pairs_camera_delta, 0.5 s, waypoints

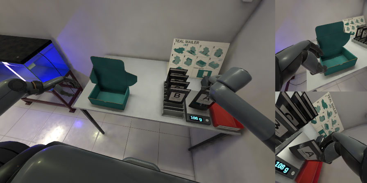R 410 -1 582, 34 62 70, 18 -78 60, 15, tips 17 31 123, 25 64 125, 6 62 124, -14 62 120. L -350 -7 586, 52 47 72, -18 88 -45, 40, tips 17 -19 123, 26 -75 125, 6 -75 124, -15 -75 121. Base. Camera 1463, 0 -61 -79

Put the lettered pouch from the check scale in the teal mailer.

R: position x=+0 y=+0 z=+0 grip=-10 thumb thumb_x=+0 thumb_y=+4 thumb_z=+0 index index_x=+0 index_y=-7 index_z=+0 middle middle_x=+0 middle_y=-7 middle_z=+0 ring ring_x=+0 ring_y=-5 ring_z=+0 | L: position x=+0 y=+0 z=+0 grip=+1 thumb thumb_x=+0 thumb_y=+0 thumb_z=+0 index index_x=+0 index_y=+0 index_z=+0 middle middle_x=+0 middle_y=+0 middle_z=+0 ring ring_x=+0 ring_y=+0 ring_z=+0
